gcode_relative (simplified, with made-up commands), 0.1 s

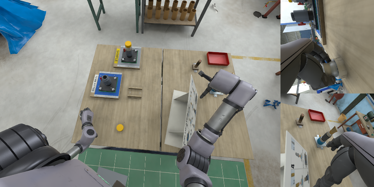R 621 -128 317, -13 -4 -99, 94 -33 -11, 96, tips 15 -12 123, 26 105 124, 5 106 125, -16 106 122, -40 102 103. L 122 470 39, -21 80 -57, -97 -25 0, 32, tips 14 -22 124, 22 -69 125, 5 -69 125, -11 -40 62, -27 -38 56. Base. Camera 206 32 924, 30 21 -93, 57 -82 0

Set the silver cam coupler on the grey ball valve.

T2 G91 G1 X-0.1 Y0.1 Z3.0 A0.0 B0.0 C0.0 S17.4
T2 M100 (ring) 0.0 -0.5 -2.0
